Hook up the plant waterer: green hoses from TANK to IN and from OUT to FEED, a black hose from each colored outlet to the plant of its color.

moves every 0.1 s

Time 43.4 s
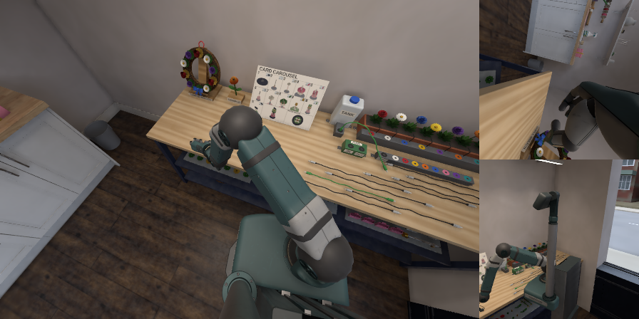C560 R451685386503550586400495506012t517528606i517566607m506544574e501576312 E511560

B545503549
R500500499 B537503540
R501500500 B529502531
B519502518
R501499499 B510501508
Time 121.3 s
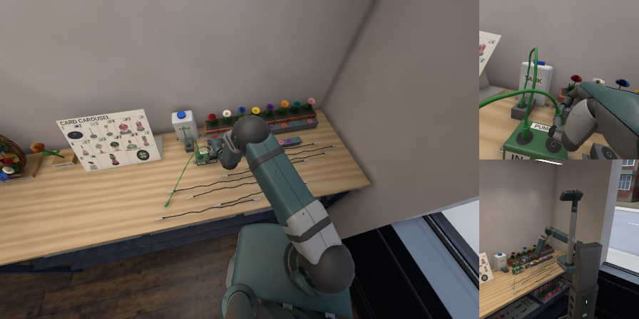C557 R456697393441577525502471596001t518534606i519557608m506545563e507586324 E510557

R501504498490511521500
R501506499490511520500
R501509499491510519500
R501510499492508516500
R501507499495505509500
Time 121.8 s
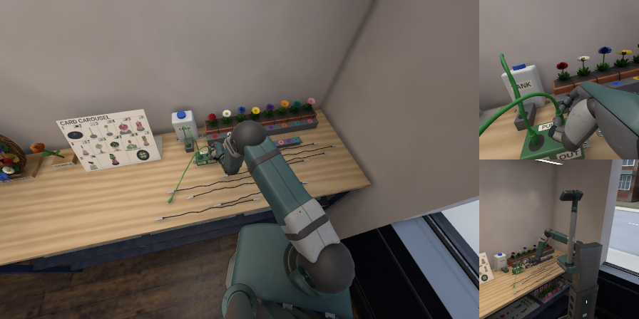C557 R456700393422556526527494596001t518534606i519557608m506545563e506592325 E510557

hold
hold
hold
hold
R500504500
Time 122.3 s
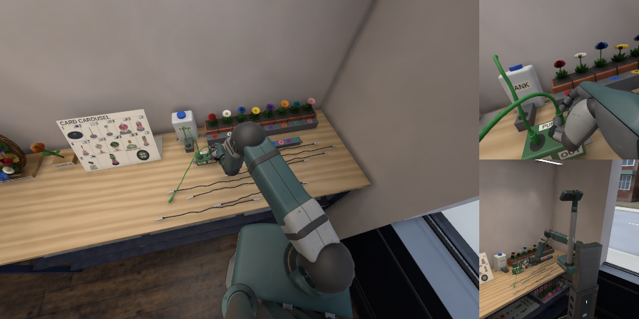C557 R456701393421555526529496596001t518534606i519557608m506545563e506593326 E510557

R500507500500499499500t502517491i503484490m500500499
R500508500i503483490
R500507500i503483489
R500507500500500500500
R501507500
